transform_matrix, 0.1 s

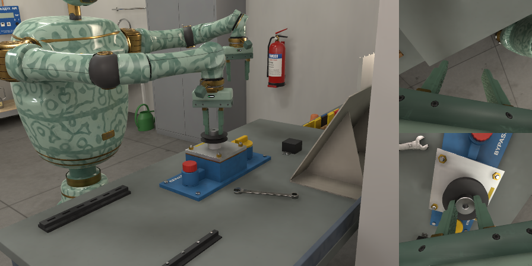R 545 35 138, 0 0 -100, -94 -34 0, 29. L 419 462 212, 0 0 -100, -77 -63 0, 60. Base. Camera 1091 -934 491, -50 81 -31, 86 51 -4
right matrix: 0.342 -0.940 0.004 0.545 -0.940 -0.342 0.002 0.035 -0.001 -0.005 -1.000 0.138; gripper: 0.029
left matrix: 0.634 -0.773 0.000 0.419 -0.773 -0.634 0.001 0.462 0.000 -0.001 -1.000 0.212; gripper: 0.060
base: 0.000 0.000 0.000

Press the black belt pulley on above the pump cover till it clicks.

right matrix: 0.343 -0.939 0.001 0.545 -0.939 -0.343 0.000 0.034 0.001 -0.001 -1.000 0.125; gripper: 0.020
left matrix: 0.634 -0.773 -0.001 0.420 -0.773 -0.634 0.001 0.462 -0.002 0.000 -1.000 0.212
base: 0.000 0.000 -0.001
